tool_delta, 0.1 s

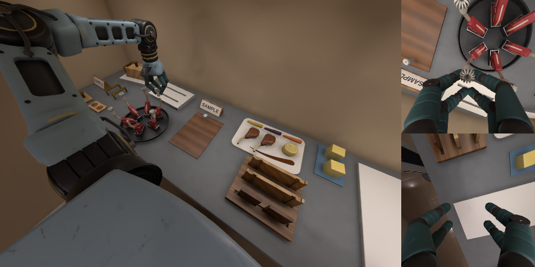R 441 311 -20, 0 100 0, 76 0 65, 59, tips 19 -38 131, 19 38 131, -19 37 131, -19 -37 131. L -193 363 549, 0 100 0, -99 0 17, 9, tips 19 12 131, 19 -13 131, -19 -6 130, -19 6 130. Base. Head 41 52. Camera 530, 0 79 62, 100 0 0

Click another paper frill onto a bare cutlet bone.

R500500500500500500501t500500500i500500500m500501500r500499500 L501500512500500500491t500495498i500509497m500507497r500492497 B500500500 E500500
